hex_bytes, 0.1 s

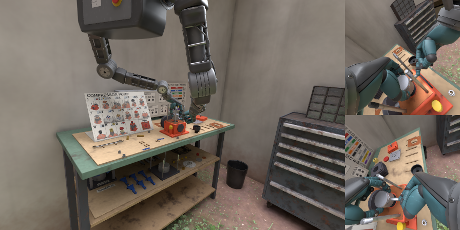R 82 301 1113, -75 51 42, 65 47 59, 0, tips 21 44 81, 17 48 124, 6 43 75, -10 40 67. L 41 284 1154, 2 100 3, -84 3 -54, 40, tips 16 -19 124, 24 -73 126, 6 -74 125, -10 -43 56. Base. Camera 425, 2 24 97, 100 -6 0

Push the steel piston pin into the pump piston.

8227F881F800800800FFF800800800800800800800800800800800800800800800800800800BDE800800800800800800800800800800800800800800800
